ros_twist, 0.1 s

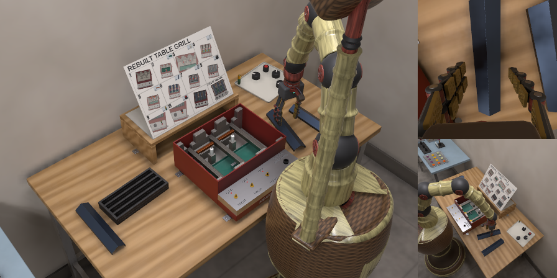R 427 -369 79, 0 1 -100, -42 -91 -1, 70. Base. Camera -389 1013 1503, 48 -53 -70, -74 -67 0

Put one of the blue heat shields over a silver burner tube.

twist: {linear: {x: -0.015, y: 0.002, z: -0.060}, angular: {x: 0.00, y: 0.00, z: 0.00}}
gripper: {position: 0.070}
cmd_vel: {linear: {x: 0.000, y: 0.000}, angular: {z: 0.00}}
